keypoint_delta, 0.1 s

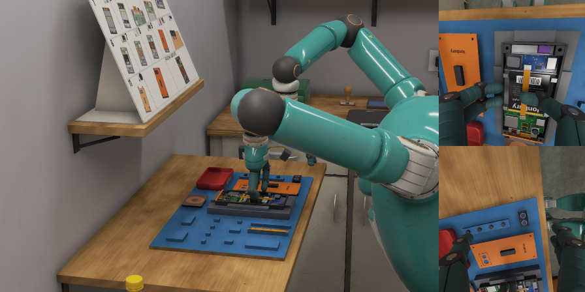R 163 621 1843, 0 100 0, 91 0 -40, 126, tips 0 -75 146, 12 74 147, -12 74 147. L 81 666 1682, 4 99 17, -25 17 -95, 24, tips 0 20 126, 12 -21 131, -12 -21 131. Base. Camera 1602, -1 30 95, 100 2 0

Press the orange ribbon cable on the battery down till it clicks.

R499500500t500500500i500500500m500500500 L499511500501501496503499504t500502503i500500500m500500500 B500500500
